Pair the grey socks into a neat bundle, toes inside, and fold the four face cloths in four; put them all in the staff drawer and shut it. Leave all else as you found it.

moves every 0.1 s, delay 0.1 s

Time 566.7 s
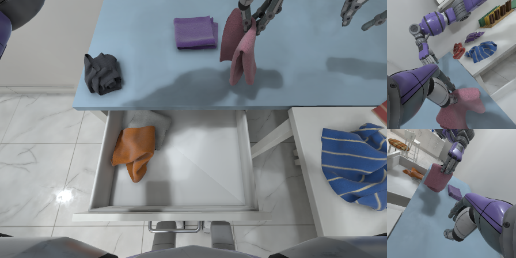C569 R599568342494600503406493533030t515524624i521570626m504569625r487570622e620535265 L535563332507600500400507504004t515465625i523447626m503446625r488453621e442528306 E500569

hold
hold
hold
hold
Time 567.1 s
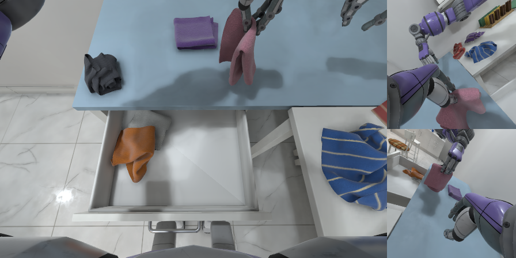C569 R599568342494600503406493533030t515524624i521570626m504569625r487570622e620535265 L535563332507600500400507504004t515465625i523447626m503446625r488453621e442528306 E500569

hold
hold
hold
hold
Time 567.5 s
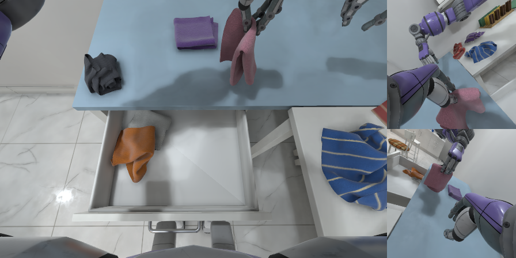C569 R599568342494600503406493533030t515524624i521570626m504569625r487570622e620535265 L535563332507600500400507504004t515465625i523447626m503446625r488453621e442528306 E500569

hold
hold
hold
hold
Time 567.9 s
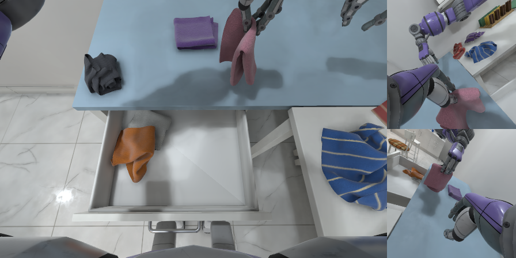C569 R599568342494600503406493533030t515524624i521570626m504569625r487570622e620535265 L535563332507600500400507504004t515465625i523447626m503446625r488453621e442528306 E500569

hold
hold
hold
L502500496
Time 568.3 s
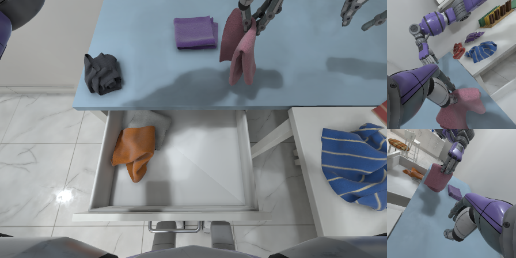C569 R599568342494600503406493533030t515524624i521570626m504569625r487570622e620535265 L535563332507600500400507504004t515465625i523447626m503446625r488453621e442528306 E500569

L505500491
L508499485500501500500
L510499480500502499500
L513499476501502499500
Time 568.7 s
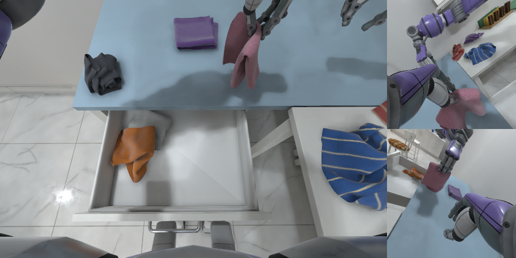C569 R599568342494600503406493533030t515524624i521570626m504569625r487570622e620535265 L538563326507600500400507506004t515465625i523447626m503446625r488453621e442528306 E500569

L514500473501502500500
L515500473500502500500
L515500473500502500500
L515499472500502499500
